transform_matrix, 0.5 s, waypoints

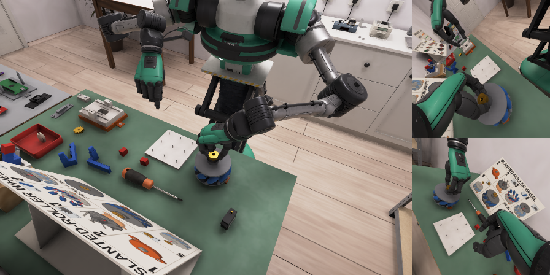R 454 -101 988, 1 1 -100, 91 42 1, 16, tips 15 25 125, 15 68 126, 6 44 74, -10 41 66, -21 39 59. L 513 118 915, 1 1 -100, 15 99 1, 21, tips 17 -29 124, 24 -63 125, 6 -66 124, -10 -43 56, -22 -42 51. Base. Camera 935 265 1408, -66 -28 -69, -42 91 4
right matrix: -0.423 0.906 0.008 0.454 0.906 0.423 0.007 -0.101 0.003 0.010 -1.000 0.988; gripper: 0.016; thumb: 0.015 0.025 0.125; index: 0.015 0.068 0.126; middle: 0.006 0.044 0.074; ring: -0.010 0.041 0.066; little: -0.021 0.039 0.059
left matrix: -0.989 0.149 0.012 0.513 0.149 0.989 0.008 0.118 -0.011 0.010 -1.000 0.915; gripper: 0.021; thumb: 0.017 -0.029 0.124; index: 0.024 -0.063 0.125; middle: 0.006 -0.066 0.124; ring: -0.010 -0.043 0.056; little: -0.022 -0.042 0.051
base: 0.000 0.000 0.000

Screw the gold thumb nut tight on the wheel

right matrix: -0.424 0.906 0.003 0.454 0.906 0.423 0.006 -0.101 0.005 0.005 -1.000 0.987; middle: 0.006 0.043 0.074; ring: -0.010 0.041 0.065
left matrix: -0.607 0.794 0.007 0.515 0.794 0.607 0.001 0.116 -0.003 0.006 -1.000 0.914; gripper: 0.023; thumb: 0.017 -0.028 0.124; index: 0.024 -0.064 0.125; middle: 0.006 -0.068 0.125
